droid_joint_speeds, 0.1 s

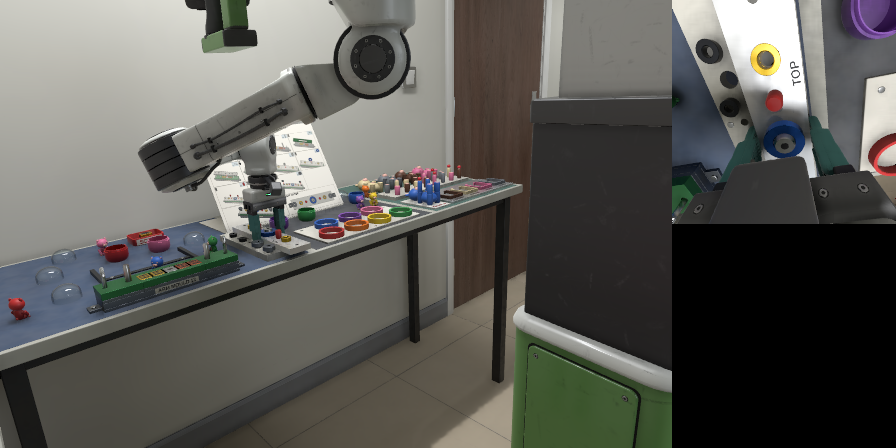R joints -56 68 95 100 -68 -90 -50, 765 14 829, 0 0 -100, 11 -99 0, 58. Torso joints 408. Base. Camera -297 473 1171, 82 -51 -27, -54 -84 -7

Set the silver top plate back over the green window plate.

[0.00, 0.09, -0.12, 0.09, -0.11, -0.13, -0.05, 0.49, 0.001, 0.000, 0.000, 0.00]
